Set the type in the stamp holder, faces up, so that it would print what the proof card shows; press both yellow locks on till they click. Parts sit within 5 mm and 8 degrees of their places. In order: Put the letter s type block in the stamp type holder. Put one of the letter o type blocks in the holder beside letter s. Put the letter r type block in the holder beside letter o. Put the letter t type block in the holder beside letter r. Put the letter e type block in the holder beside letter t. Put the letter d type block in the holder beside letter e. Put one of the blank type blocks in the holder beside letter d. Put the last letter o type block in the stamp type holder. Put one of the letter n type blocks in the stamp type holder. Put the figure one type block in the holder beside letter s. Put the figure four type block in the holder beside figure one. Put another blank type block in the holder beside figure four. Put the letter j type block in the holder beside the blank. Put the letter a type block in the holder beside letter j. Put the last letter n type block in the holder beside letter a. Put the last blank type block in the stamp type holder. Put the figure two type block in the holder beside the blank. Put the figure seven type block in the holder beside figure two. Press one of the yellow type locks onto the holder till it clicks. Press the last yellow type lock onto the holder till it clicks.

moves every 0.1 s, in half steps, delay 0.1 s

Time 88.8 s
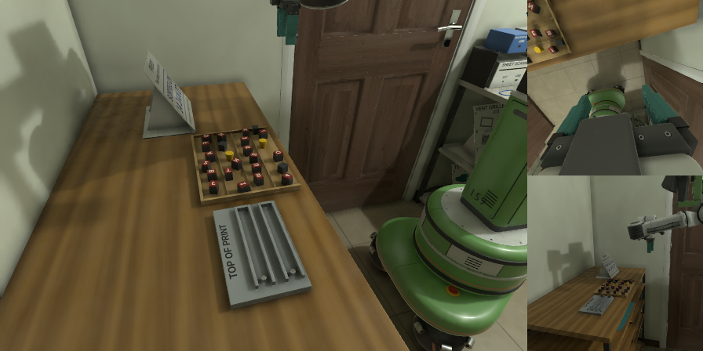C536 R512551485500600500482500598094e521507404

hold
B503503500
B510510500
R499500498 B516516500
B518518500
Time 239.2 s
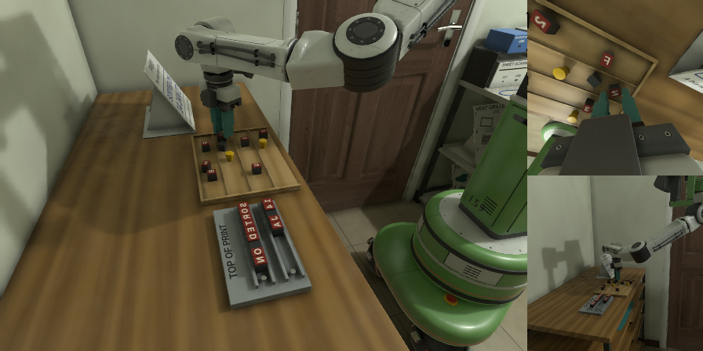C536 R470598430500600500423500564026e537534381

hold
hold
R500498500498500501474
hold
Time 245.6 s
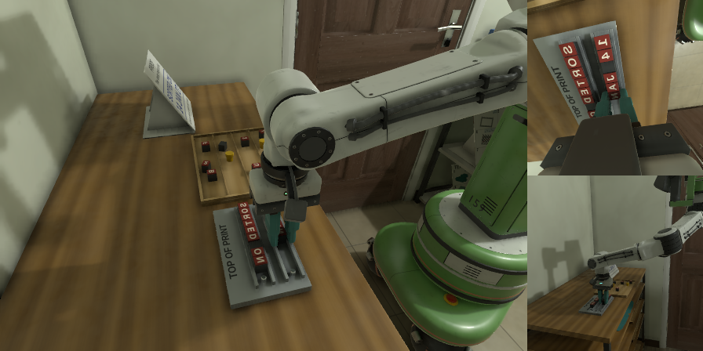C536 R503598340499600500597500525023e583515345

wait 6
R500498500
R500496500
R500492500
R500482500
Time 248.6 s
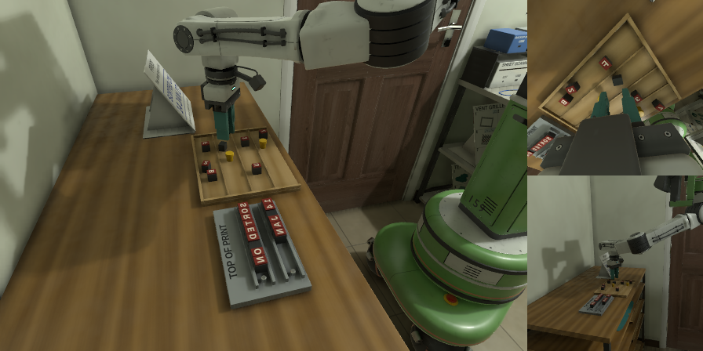C536 R473591416500600500526500597026e540520368

hold
hold
hold
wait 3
R502516499500498500500e499502503
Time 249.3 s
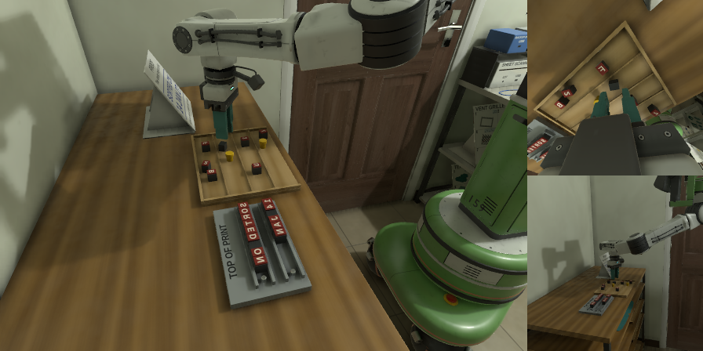C536 R472591418500600500524500597026e539521370

R502534499e500508504
R500536500
R500528500
R500516500
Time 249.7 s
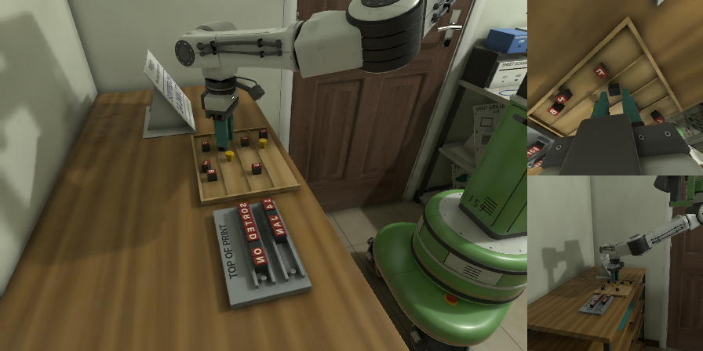C536 R472598418500600500523500597026e539523370

hold
hold
R500498500500500500474
hold
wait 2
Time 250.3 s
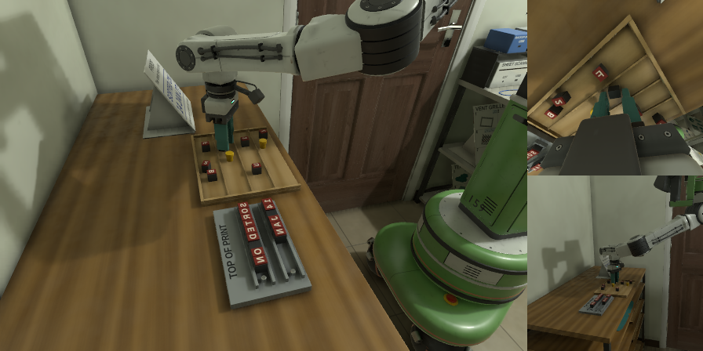C536 R472599418500600500523500597026e539524371

hold
hold
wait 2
R500486500
R500472500
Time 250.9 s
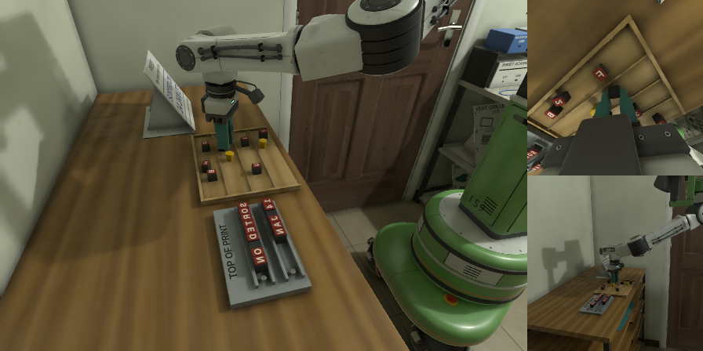C536 R472599418500600500523500597019e539524371

R502462499
R502460499
R502462499
R502466495
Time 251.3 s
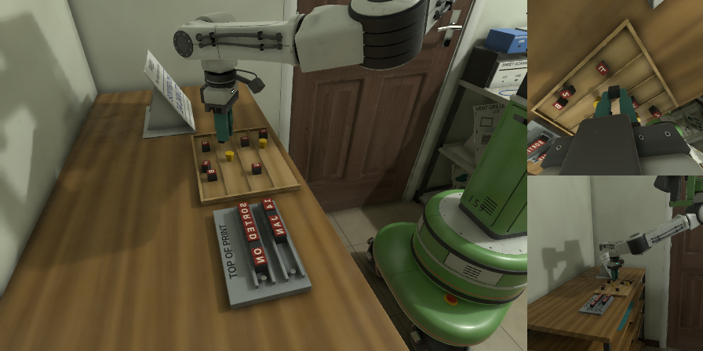C536 R473592418500600500523500597019e539521369

R506474483500504500500
R513482470500512500500
R520490450499520503500e536484461
R527496430500528504500e548486455
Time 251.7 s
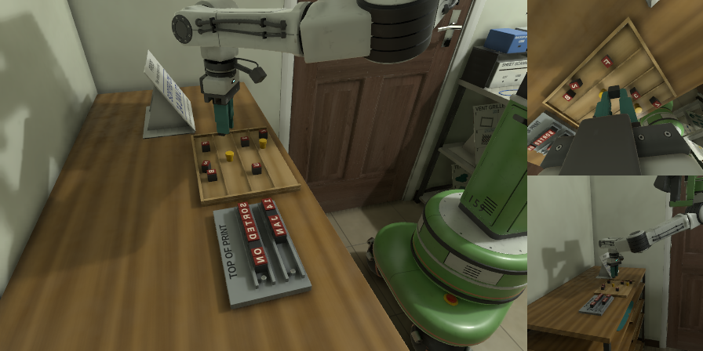C536 R474586414499600500527500596019e541518366

R533498408498534505500e566488446
R539498395498538504500e575488446
R542498391496540505500e581484447
R542500391496540505500e581482452
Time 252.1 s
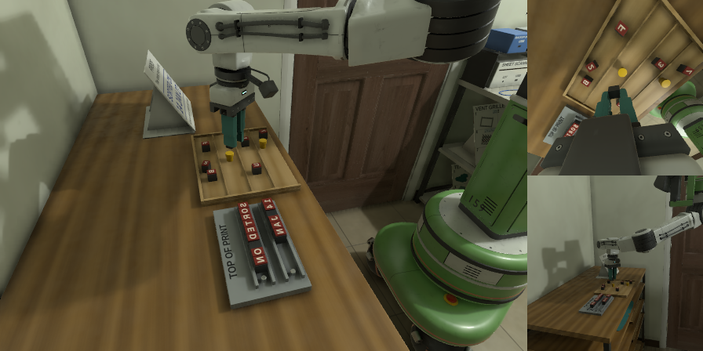C536 R481585396496600499549503587019e554515355

R541500389496540505500e580482459
R543500389496540505500e579482465
R543500389496540505500e577482470
R541500389494540506500
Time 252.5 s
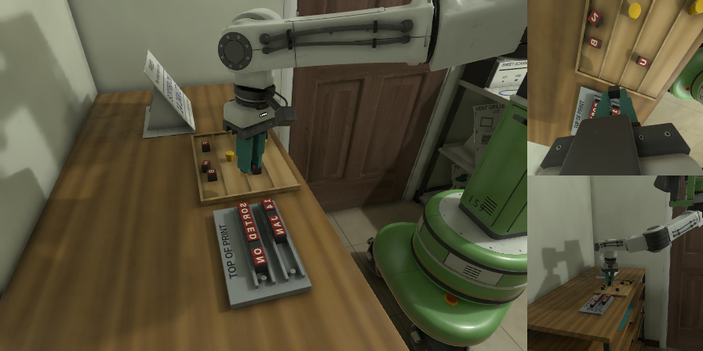C536 R490586372492600498573507568019e572512346

R540502392493540504500
R540506392493540504500
R535510404493536504500e551496492
R531512420493532504500e541498495
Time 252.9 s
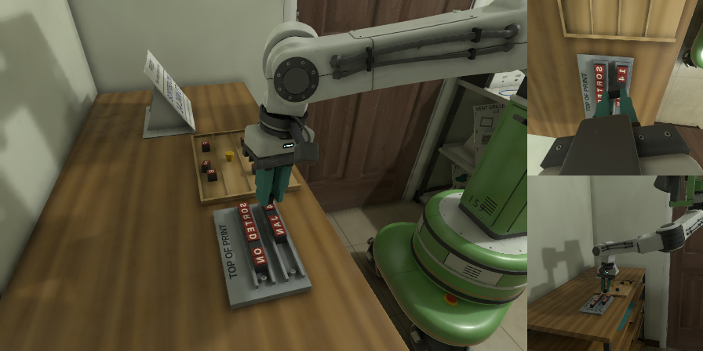C536 R499586348488599497589512544019e587510342

R521512444495524503500e527502499
R514512464497516502500e516504500
R506508483498508501500
hold
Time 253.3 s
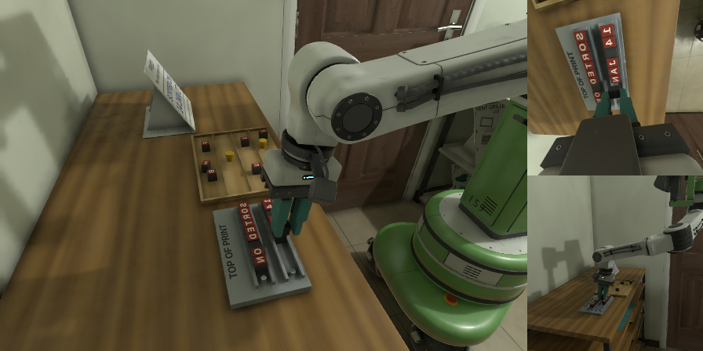C536 R505589335485599496595516526019e593510342

hold
hold
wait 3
R498516501500500500504
R498532501
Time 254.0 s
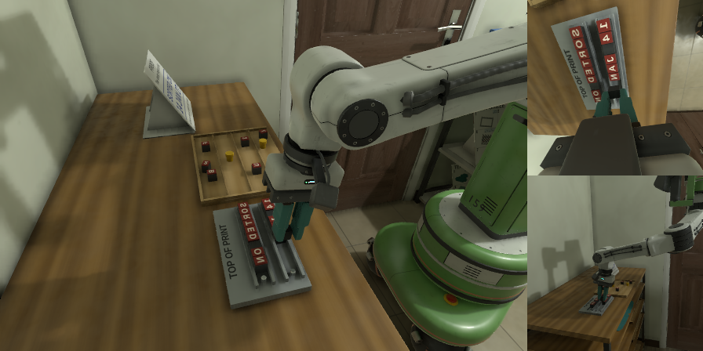C536 R505590334485599496596516525019e594510342

R499530503
R501516502
R503506501
R505502502
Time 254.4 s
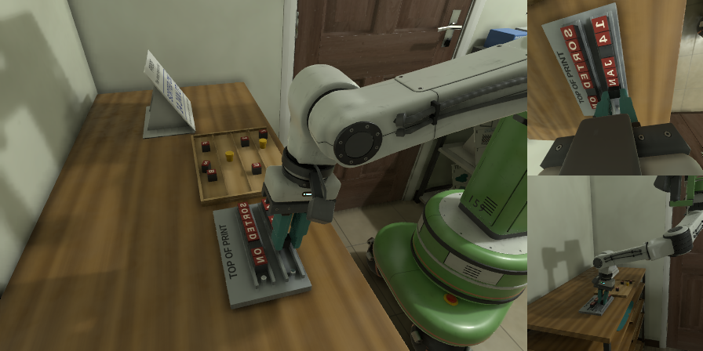C536 R505595335485599496596516525019e593513343

R505500502
R504502502502500496500
R501504502504500491500
R499508503503500485500
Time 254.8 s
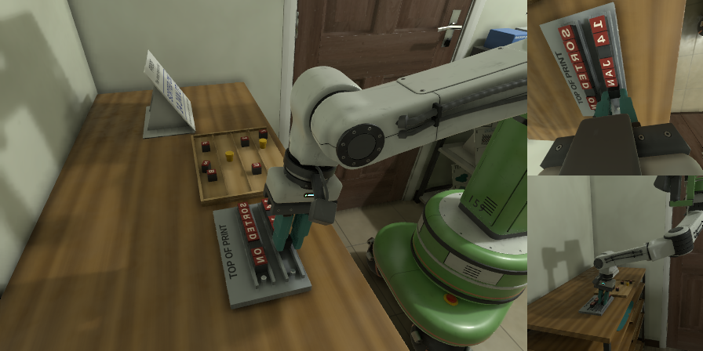C536 R505595335485599496596516525019e593514343

R498510505504500479500
R497508506504500479500
R498504504504500486500
hold
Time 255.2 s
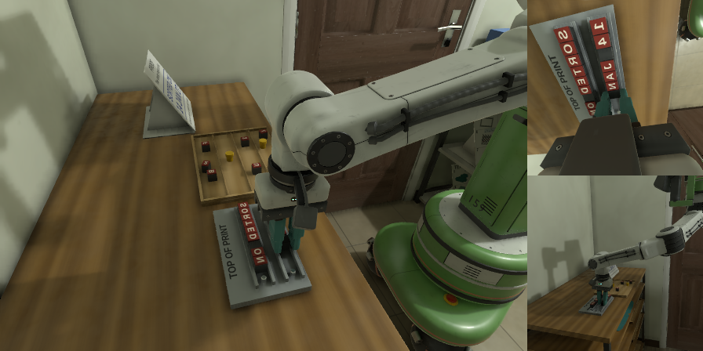C536 R504597336498600500597502525019e584513344

hold
hold
R500500500500500500510
hold
hold
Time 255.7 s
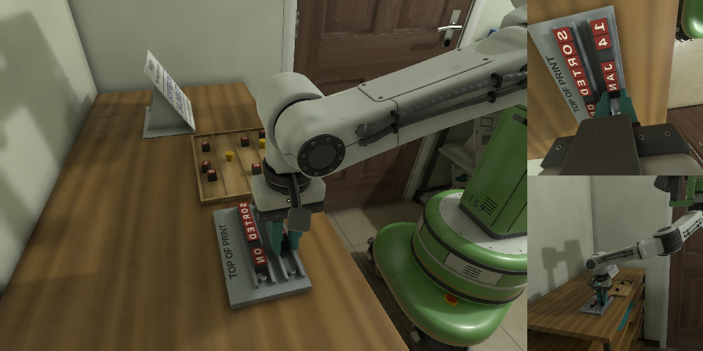C536 R504597336500600500597500525019e582513344

hold
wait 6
R500498500
R500496500
R500492500
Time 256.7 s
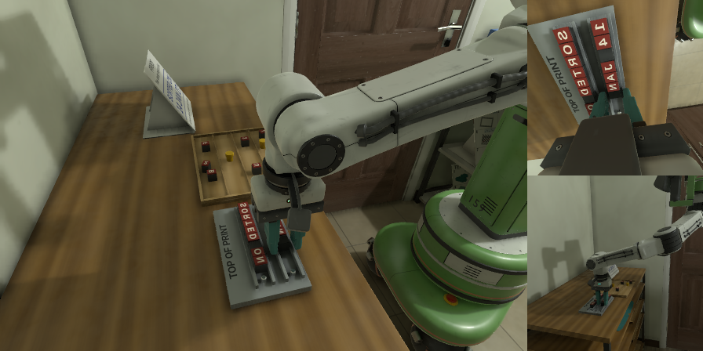C536 R504597336500600501597500525029e582513344

R500482500
R500474500e503480494
R501470502
R498470505
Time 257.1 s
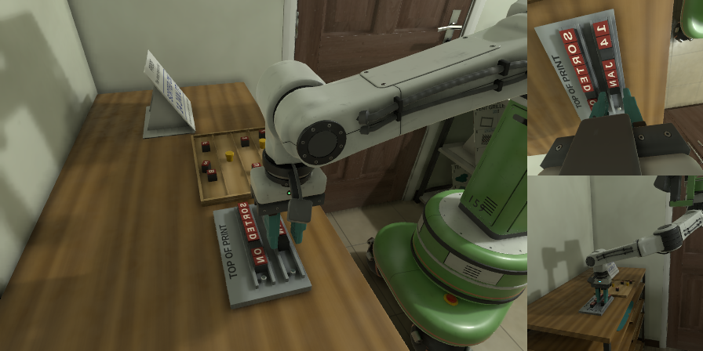C536 R504593336500600500597500525029e583511343

R490474515500494500500
R483478526500484500500
R472486544500470500500
R463490560500456500500
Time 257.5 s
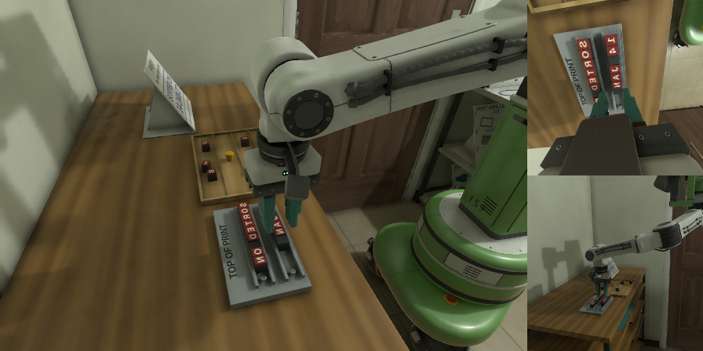C536 R502588340500600500594500533029e582508343

R452494578500446500500e454502512
R445498586500442500500e441502517
R441500591500440500500e433508524
R440500594500438500500e433512529
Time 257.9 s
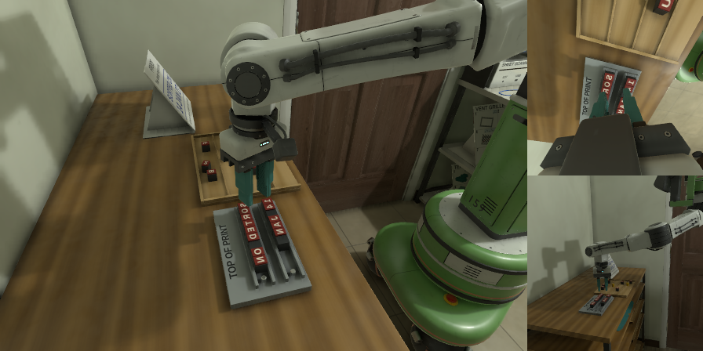C536 R491587356500600500574500568029e572509345

R440498594500438500500e431512532
R442500593500438500500e429512538
R442504593500438500500e428514543
R443508590500440500500e433516547
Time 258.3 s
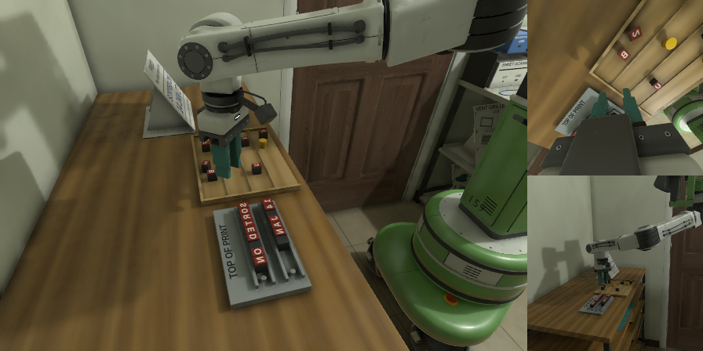C536 R478587376500600500536500593029e557511352

R450512581500444500500e440516548
R458514568500450500500e449516545
R469514547501464502500e465510531
R480510530501478502500e478508522
